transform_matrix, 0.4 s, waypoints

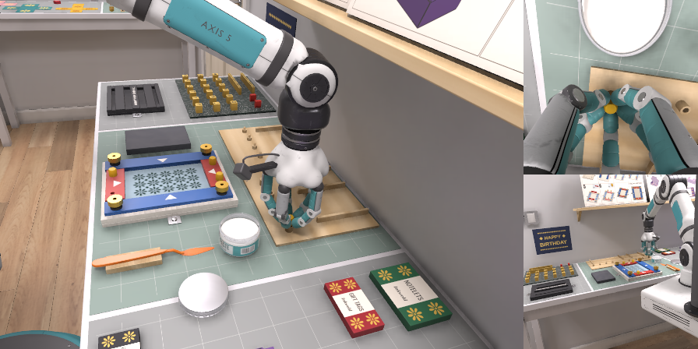R 597 -283 35, 0 1 -100, 88 47 1, 14, tips 0 -15 147, 14 -5 147, 9 12 147, -9 12 147, -14 -5 147. Base. Camera 230 -668 462, 51 66 -55, 81 -58 6
matrix: -0.470 0.882 0.003 0.597 0.882 0.470 0.006 -0.283 0.004 0.005 -1.000 0.035; gripper: 0.014; thumb: 0.000 -0.015 0.147; index: 0.014 -0.005 0.147; middle: 0.009 0.012 0.147; ring: -0.009 0.012 0.147; little: -0.014 -0.005 0.147
base: 0.000 0.000 0.000

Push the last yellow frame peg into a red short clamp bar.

matrix: -0.469 0.883 0.000 0.598 0.883 0.469 -0.003 -0.283 -0.003 -0.001 -1.000 0.037; gripper: 0.016; thumb: 0.000 0.013 0.127; index: -0.022 0.008 0.116; middle: -0.012 -0.017 0.117; ring: 0.014 -0.018 0.116; little: 0.022 0.007 0.116
base: -0.001 0.000 0.000
